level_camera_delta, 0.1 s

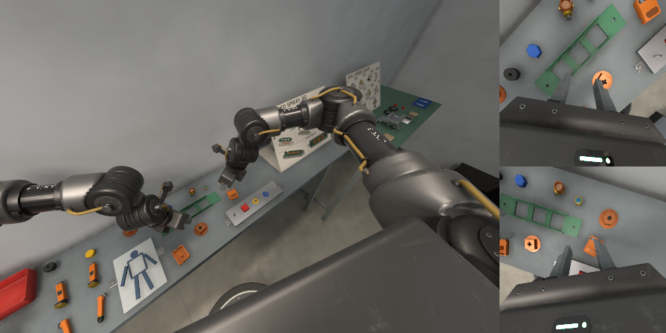R -92 523 387, -35 93 13, 37 1 93, 42. L -239 563 258, 10 93 35, 95 2 -31, 42. Base. Camera 631, 0 74 67, 100 0 0

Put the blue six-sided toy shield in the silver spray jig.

R444509487501497501500 L442500481501483500500 B500500500
